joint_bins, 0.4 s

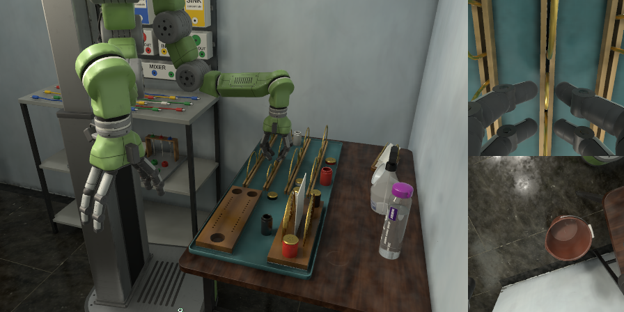R joints 70 -32 83 63 116 153 -15, 202 -535 275, 0 0 -100, 48 88 0, 126, tips 18 -74 147, 18 74 147, -18 74 147, -18 -74 147. L joints -12 3 7 86 139 120 -38, 452 115 73, -1 0 -100, 99 -17 -1, 14, tips 18 15 146, 18 -15 147, -18 -15 147, -18 15 147. Torso joints 782. Base. Camera 511 -1138 698, -14 88 -45, 99 16 -1

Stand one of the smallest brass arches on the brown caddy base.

128 128 128 128 128 128 128 255 128 128 128 128 128 128 128 128 128 128 128 128 128 134 118 114 142 101 142 28 128 128 128 128 128 128 128 128 128 128 128 128 128 128 128 128
